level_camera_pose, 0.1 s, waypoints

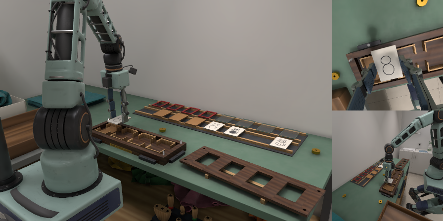R -200 427 1110, 1 100 1, 79 0 -62, 55. Base. Camera 512, -1 35 94, 100 3 0
R450607527501600501579500438055 B500500500

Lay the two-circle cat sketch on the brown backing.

R440609529501600501579500439047
